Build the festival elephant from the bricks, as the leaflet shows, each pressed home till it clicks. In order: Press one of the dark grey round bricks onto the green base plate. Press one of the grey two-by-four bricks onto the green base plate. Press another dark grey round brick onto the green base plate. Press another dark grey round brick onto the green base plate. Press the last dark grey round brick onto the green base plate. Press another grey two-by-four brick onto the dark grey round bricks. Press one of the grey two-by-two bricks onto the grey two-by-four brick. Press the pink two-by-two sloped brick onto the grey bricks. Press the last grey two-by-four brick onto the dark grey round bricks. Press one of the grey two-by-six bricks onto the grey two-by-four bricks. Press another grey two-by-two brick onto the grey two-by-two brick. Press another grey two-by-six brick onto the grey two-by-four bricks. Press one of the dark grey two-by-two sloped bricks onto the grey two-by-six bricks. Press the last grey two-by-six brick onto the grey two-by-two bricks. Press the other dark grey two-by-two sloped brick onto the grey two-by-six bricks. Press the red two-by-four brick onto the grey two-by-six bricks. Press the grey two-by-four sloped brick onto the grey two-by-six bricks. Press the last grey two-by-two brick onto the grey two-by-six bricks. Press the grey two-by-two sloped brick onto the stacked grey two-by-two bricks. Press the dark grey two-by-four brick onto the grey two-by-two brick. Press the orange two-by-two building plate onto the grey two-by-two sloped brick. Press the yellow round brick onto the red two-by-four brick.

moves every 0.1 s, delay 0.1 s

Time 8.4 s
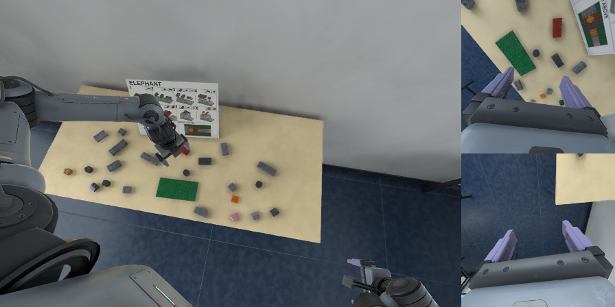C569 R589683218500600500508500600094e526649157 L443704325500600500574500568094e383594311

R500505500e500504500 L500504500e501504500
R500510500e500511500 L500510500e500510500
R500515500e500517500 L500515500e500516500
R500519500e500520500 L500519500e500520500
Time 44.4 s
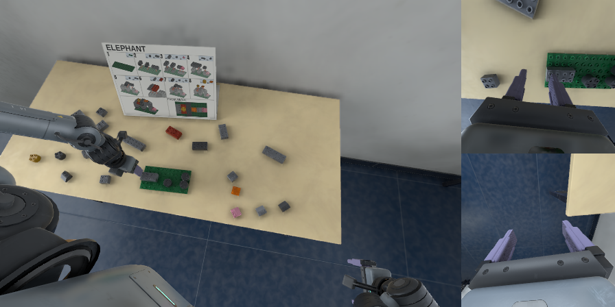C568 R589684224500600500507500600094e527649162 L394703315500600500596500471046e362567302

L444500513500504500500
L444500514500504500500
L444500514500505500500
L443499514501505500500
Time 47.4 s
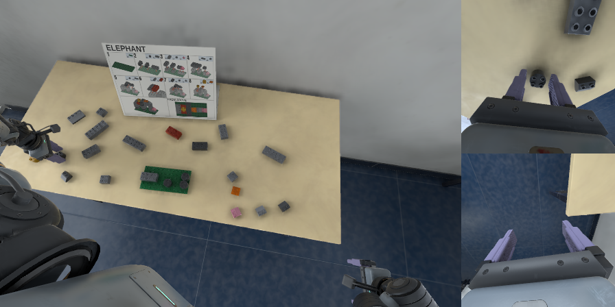C568 R589684224500600500507500600094e527649162 L319713332500600500546500411046e365586303

hold
L500500500500500500461
hold
hold
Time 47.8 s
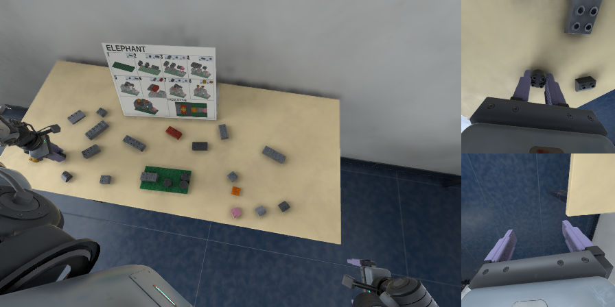C568 R589684224500600500507500600094e527649162 L319713332500600500546500411030e365586303

hold
L502492500500499500500
L506484499500497500500
L519482497500493500500
L536485494499490500500
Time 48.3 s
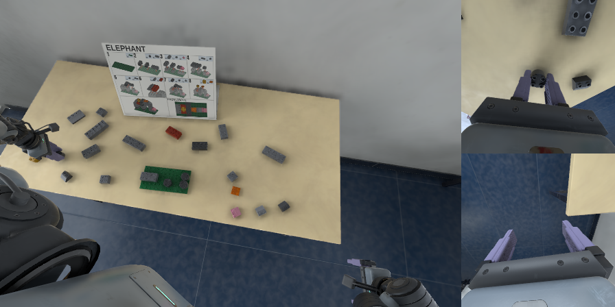C568 R589684224500600500507500600094e526649162 L321708332500600501549501413030e363576303

L549489491499489500500
L555493490500488500500
L556496490500487499500
L556498490499487499500e495490493
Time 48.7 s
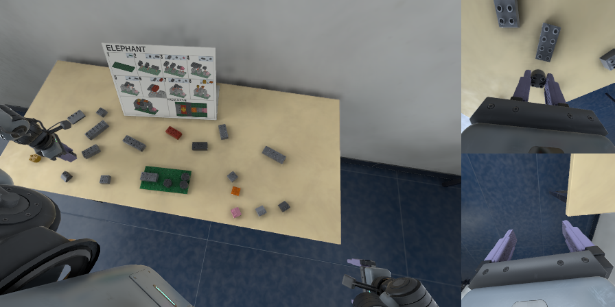C568 R589684224500600500507500600094e527649162 L343704328499600501564501423030e360564299

L555499490499487500500e497495495
L556499491500487500500e499500499
L555499490500487500500
L556500490500487499500
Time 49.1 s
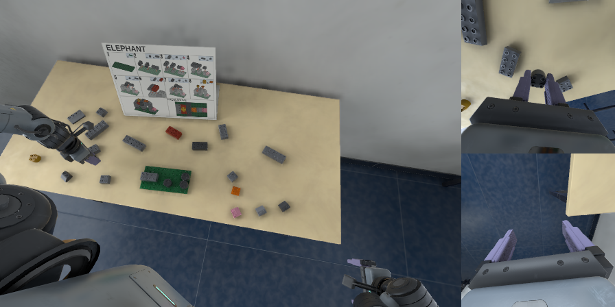C568 R589684224500600500507500600094e526649162 L368703324499600500578501437030e359563298

L555500490500487499500
L556499491500487500500
L556499491499487500500
L555499490499487500500
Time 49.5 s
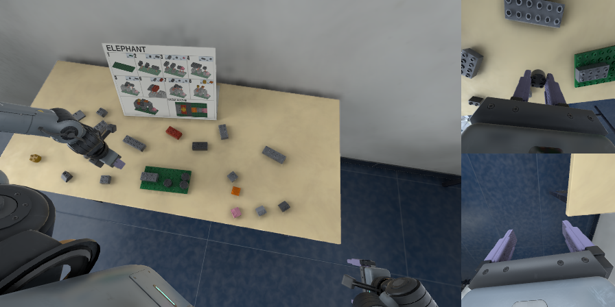C568 R589684224500600500507500600094e526649162 L396703319500600500590500457030e362568302

L555499490500486500500
L555500490500487500500
L555501490500487500500
L553501491500487500500
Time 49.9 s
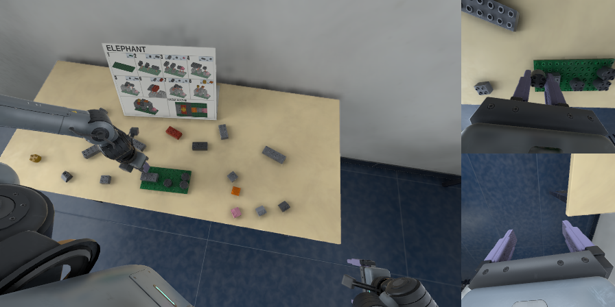C568 R589684224500600500507500600094e527649162 L417703316500600500596500473030e369578310

L545503493500489500500
L534506495500492500500
L519510497500495500500
L507513498
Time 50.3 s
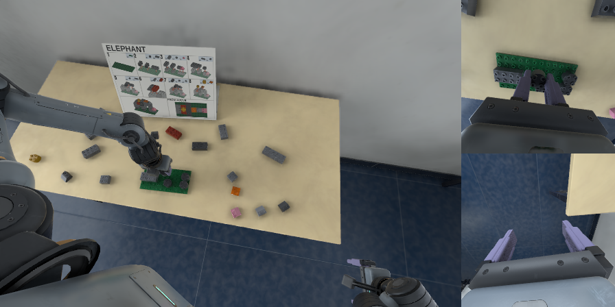C568 R589684224500600500507500600094e526649162 L435705313500600500599500488030e378587316

L501511499500499500500e506504504
L500507500
hold
L499502499
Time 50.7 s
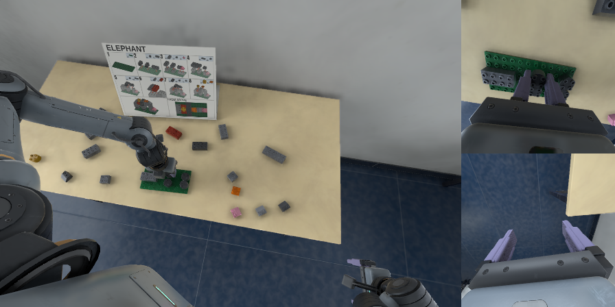C568 R589684224500600500507500600094e527649162 L436709313500600500599500489030e380589317

hold
L499501500
hold
hold
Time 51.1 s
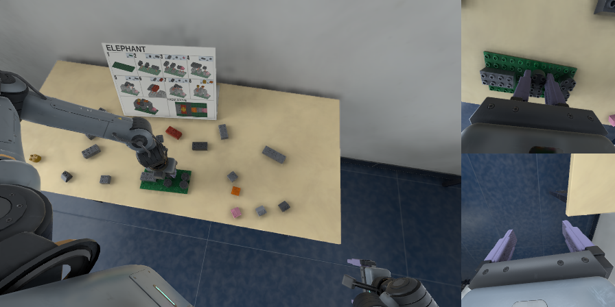C568 R589684224500600500507500600094e527649162 L436709312500600500599500489030e380589317

L500500500
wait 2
L500500498
L500501497500499500500
L500502497
L500502499
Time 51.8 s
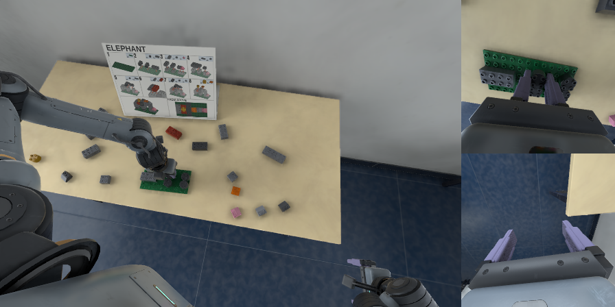C568 R589684224500600500507500600094e527649162 L436710311500600500600500490030e380589317

L500502500
L500503500
L500504500
L500505500
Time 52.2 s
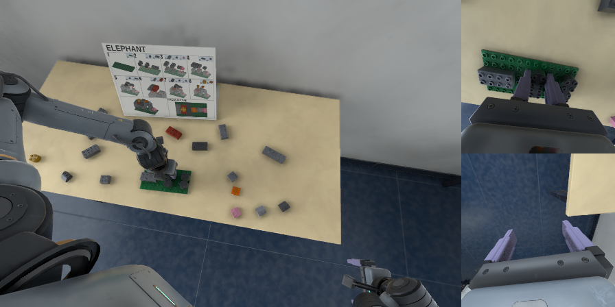C568 R589684224500600500507500600094e527649162 L436711311500600500599500490030e381590317

L500506500
L500507500
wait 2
L500503500
L500500500500500500510
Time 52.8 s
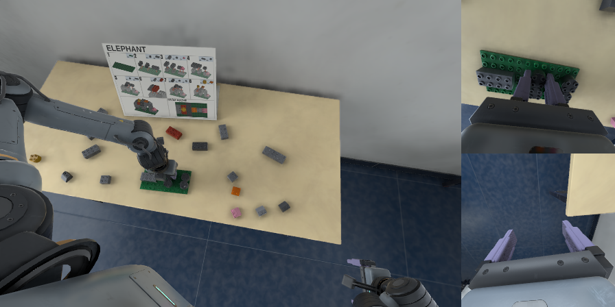C568 R589684224500600500507500600094e527649162 L436711311500600500599500490030e381590317

L500500500500500500508
hold
hold
L500498500
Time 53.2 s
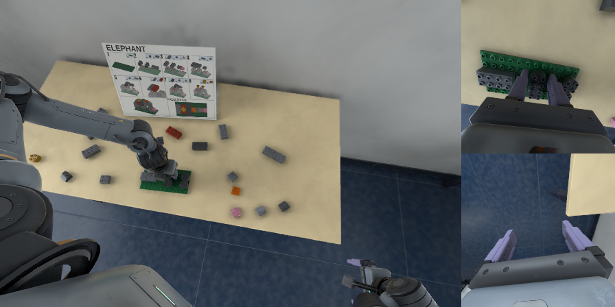C568 R589684224500600500507500600094e527649162 L436711312500600500599500490038e381590317

L500489500500501500500
L502481502500504500500
L509482510500509500500
L520487519500514500500
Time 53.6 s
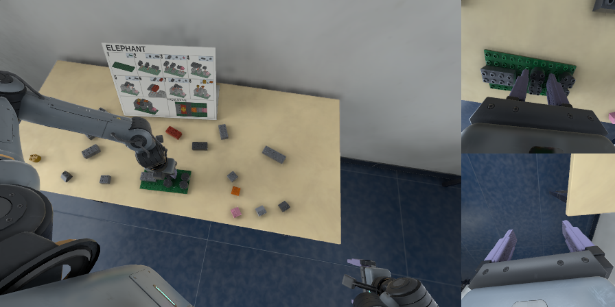C568 R589684224500600500507500600094e527649162 L437705313500600500599500483038e380587317

L532494529500521500500
L539498536500525500534
L542499539500527500500
L542499540500528500500e542506519
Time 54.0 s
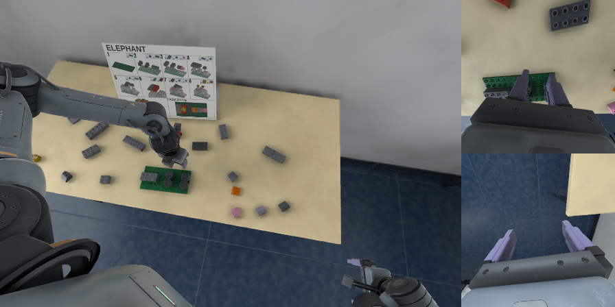C568 R589684224500600500507500600094e527649162 L453703328500600500586500449045e392592323

L543499540500527500500
L543499540500527500500
L542499539500528500500
L542499539501528500500
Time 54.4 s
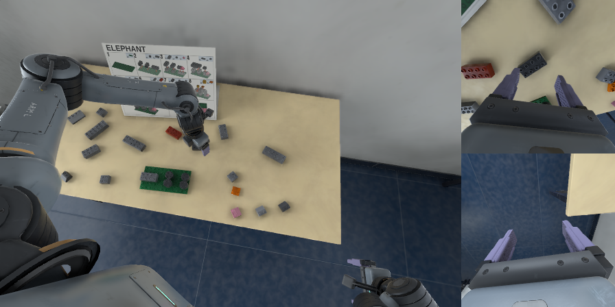C568 R589684224500600500507500600094e527649162 L472703346500600499557499418072e413593330

L539500538501526500500
L535501533500523500500
L525505524500517500500
L514510514501510500500
